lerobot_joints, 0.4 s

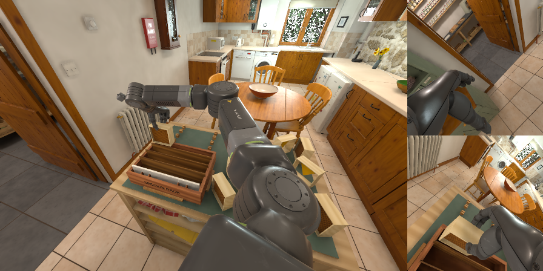R joints 99 53 -101 79 59 -95 100, 546 -460 221, 0 -1 -100, 25 -97 1, 41, tips 15 20 124, 24 75 125, 6 75 125, -9 40 58, -20 37 57. L joints -14 128 36 75 118 -76 9, 459 428 530, 0 0 -100, -100 0 0, 96, tips 15 12 123, 21 -106 124, 4 -106 125, -13 -107 122, -28 -104 102. Torso joints 367. Base. Head -57 38. Camera 40 -72 622, 42 -66 -62, -84 -54 0
{"right_j1.pos": 98.9, "right_j2.pos": 52.8, "right_j3.pos": -100.6, "right_j4.pos": 78.7, "right_j5.pos": 58.9, "right_j6.pos": -94.7, "right_j7.pos": 99.8, "right_grip.pos": 42, "right_thumb_x.pos": 14.7, "right_thumb_y.pos": 19.6, "right_thumb_z.pos": 124.2, "right_index_x.pos": 23.8, "right_index_y.pos": 75.3, "right_index_z.pos": 125.4, "right_middle_x.pos": 6.4, "right_middle_y.pos": 75.4, "right_middle_z.pos": 125.1, "right_ring_x.pos": -9.3, "right_ring_y.pos": 39.7, "right_ring_z.pos": 58.3, "right_little_x.pos": -20.0, "right_little_y.pos": 36.9, "right_little_z.pos": 57.0, "left_j1.pos": -14.5, "left_j2.pos": 128.0, "left_j3.pos": 36.3, "left_j4.pos": 75.4, "left_j5.pos": 118.2, "left_j6.pos": -76.4, "left_j7.pos": 9.3, "left_grip.pos": 100, "left_thumb_x.pos": 15.0, "left_thumb_y.pos": 12.0, "left_thumb_z.pos": 123.1, "left_index_x.pos": 21.1, "left_index_y.pos": -105.7, "left_index_z.pos": 124.2, "left_middle_x.pos": 4.0, "left_middle_y.pos": -106.2, "left_middle_z.pos": 125.3, "left_ring_x.pos": -12.6, "left_ring_y.pos": -106.9, "left_ring_z.pos": 121.5, "left_little_x.pos": -28.1, "left_little_y.pos": -104.4, "left_little_z.pos": 102.2, "t1.pos": 367.0, "forward.pos": 0.0, "left.pos": 0.0, "turn_left.pos": 0.0, "pan.pos": -57.2, "tilt.pos": 37.9}

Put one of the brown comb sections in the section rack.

{"right_j1.pos": 96.7, "right_j2.pos": 52.7, "right_j3.pos": -100.7, "right_j4.pos": 79.4, "right_j5.pos": 58.1, "right_j6.pos": -93.5, "right_j7.pos": 101.8, "right_grip.pos": 27, "right_thumb_x.pos": 16.7, "right_thumb_y.pos": 38.5, "right_thumb_z.pos": 119.6, "right_index_x.pos": 22.7, "right_index_y.pos": 64.1, "right_index_z.pos": 123.5, "right_middle_x.pos": 6.0, "right_middle_y.pos": 65.0, "right_middle_z.pos": 122.2, "right_ring_x.pos": -9.5, "right_ring_y.pos": 39.8, "right_ring_z.pos": 57.7, "right_little_x.pos": -19.3, "right_little_y.pos": 36.9, "right_little_z.pos": 57.4, "left_j1.pos": -14.5, "left_j2.pos": 128.0, "left_j3.pos": 36.3, "left_j4.pos": 75.4, "left_j5.pos": 118.2, "left_j6.pos": -76.4, "left_j7.pos": 9.3, "left_grip.pos": 100, "left_thumb_x.pos": 15.0, "left_thumb_y.pos": 12.0, "left_thumb_z.pos": 123.1, "left_index_x.pos": 21.1, "left_index_y.pos": -105.7, "left_index_z.pos": 124.2, "left_middle_x.pos": 4.0, "left_middle_y.pos": -106.2, "left_middle_z.pos": 125.3, "left_ring_x.pos": -12.6, "left_ring_y.pos": -106.9, "left_ring_z.pos": 121.5, "left_little_x.pos": -28.2, "left_little_y.pos": -104.4, "left_little_z.pos": 102.2, "t1.pos": 367.0, "forward.pos": 0.1, "left.pos": 0.0, "turn_left.pos": 0.0, "pan.pos": -57.2, "tilt.pos": 37.9}
